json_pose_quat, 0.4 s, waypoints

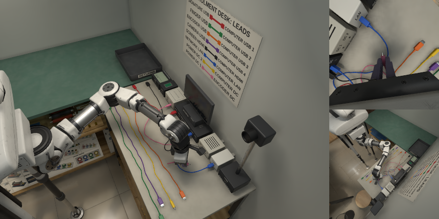R 748 -201 62, 14 -11 -98, -62 -79 0, 10. Base. Camera 444 -601 976, 30 59 -75, 89 -45 1
{"arm": {"position": [0.748, -0.201, 0.062], "rotation": [0.031, 0.941, -0.326, 0.085], "gripper": 0.010}, "base": [0.000, 0.000, 0.000]}

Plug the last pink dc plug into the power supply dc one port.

{"arm": {"position": [0.809, -0.147, 0.058], "rotation": [0.011, 0.989, -0.117, 0.086], "gripper": 0.000}}
